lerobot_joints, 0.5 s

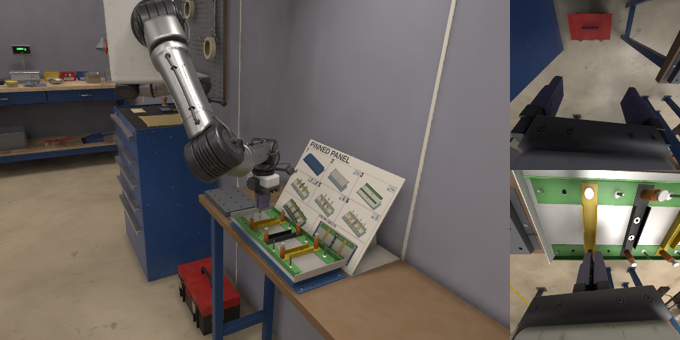R joints 13 49 -56 113 36 -81 31, 322 -260 119, 1 -3 -100, 39 -92 3, 3. L joints -27 45 7 126 43 -94 20, 264 410 210, 0 0 -100, 0 -100 0, 94. Torso joints 632. Base. Camera -41 -1246 625, 30 89 -35, 95 -31 3
{"right_j1.pos": 13.4, "right_j2.pos": 48.6, "right_j3.pos": -55.6, "right_j4.pos": 113.1, "right_j5.pos": 36.4, "right_j6.pos": -80.6, "right_j7.pos": 31.4, "right_grip.pos": 3, "left_j1.pos": -26.6, "left_j2.pos": 44.9, "left_j3.pos": 7.4, "left_j4.pos": 125.7, "left_j5.pos": 43.3, "left_j6.pos": -94.3, "left_j7.pos": 19.8, "left_grip.pos": 100, "t1.pos": 632.3, "forward.pos": 0.0, "left.pos": 0.0, "turn_left.pos": 0.0}

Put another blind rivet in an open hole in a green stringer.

{"right_j1.pos": 9.2, "right_j2.pos": 53.0, "right_j3.pos": -54.1, "right_j4.pos": 110.0, "right_j5.pos": 38.3, "right_j6.pos": -72.0, "right_j7.pos": 29.5, "right_grip.pos": 0, "left_j1.pos": -26.5, "left_j2.pos": 44.9, "left_j3.pos": 7.3, "left_j4.pos": 125.7, "left_j5.pos": 43.2, "left_j6.pos": -94.4, "left_j7.pos": 19.9, "left_grip.pos": 100, "t1.pos": 632.3, "forward.pos": 0.0, "left.pos": -0.2, "turn_left.pos": 0.0}
